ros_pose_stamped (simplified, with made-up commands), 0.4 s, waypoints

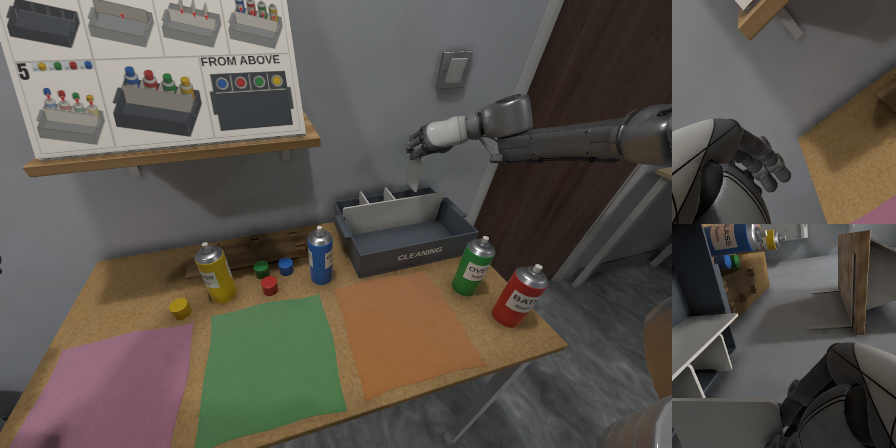R 775 -426 229, 74 12 -66, -4 99 13, 0, tips 17 42 134, 24 57 135, 5 58 135, -11 51 131. L 488 397 249, -3 14 -99, -99 -15 1, 69, tips 12 -8 134, 25 -93 135, 6 -93 135, -11 -94 131. Base. Head -15 38. Camera 138 -23 545, 76 -20 -62, -26 -97 0
right_pose: {position: {x: 0.7749, y: -0.4256, z: 0.2292}, orientation: {x: 0.009, y: 0.911, z: 0.068, w: 0.406}}
right_gripper: {position: 0.0000}
right_thumb: {thumb_x: 0.0172, thumb_y: 0.0423, thumb_z: 0.1336}
right_index: {index_x: 0.0244, index_y: 0.0565, index_z: 0.1354}
right_middle: {middle_x: 0.0053, middle_y: 0.0577, middle_z: 0.1353}
right_ring: {ring_x: -0.0112, ring_y: 0.0515, ring_z: 0.1311}
left_pose: {position: {x: 0.4884, y: 0.3966, z: 0.2490}, orientation: {x: -0.756, y: 0.651, z: 0.055, w: 0.043}}
left_gripper: {position: 0.0689}
left_thumb: {thumb_x: 0.0116, thumb_y: -0.0082, thumb_z: 0.1340}
left_index: {index_x: 0.0246, index_y: -0.0931, index_z: 0.1350}
left_middle: {middle_x: 0.0063, middle_y: -0.0935, middle_z: 0.1353}
left_ring: {ring_x: -0.0112, ring_y: -0.0937, ring_z: 0.1311}
base: {forward: 0.0000, left: 0.0000, turn_left: 0.000}
head: {pan: -0.262, tilt: 0.663}

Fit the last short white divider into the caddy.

right_pose: {position: {x: 0.7842, y: -0.4443, z: 0.2168}, orientation: {x: -0.009, y: 0.913, z: 0.082, w: 0.401}}
right_thumb: {thumb_x: 0.0162, thumb_y: 0.0733, thumb_z: 0.1186}
right_index: {index_x: 0.0197, index_y: 0.0332, index_z: 0.1226}
right_middle: {middle_x: 0.0056, middle_y: 0.0444, middle_z: 0.1286}
left_pose: {position: {x: 0.4885, y: 0.3965, z: 0.2490}, orientation: {x: -0.756, y: 0.651, z: 0.055, w: 0.043}}
left_gripper: {position: 0.0692}
left_thumb: {thumb_x: 0.0119, thumb_y: -0.0077, thumb_z: 0.1340}
left_index: {index_x: 0.0246, index_y: -0.0930, index_z: 0.1350}
left_middle: {middle_x: 0.0063, middle_y: -0.0930, middle_z: 0.1354}
left_ring: {ring_x: -0.0111, ring_y: -0.0936, ring_z: 0.1311}
base: {forward: 0.0000, left: -0.0002, turn_left: 0.000}
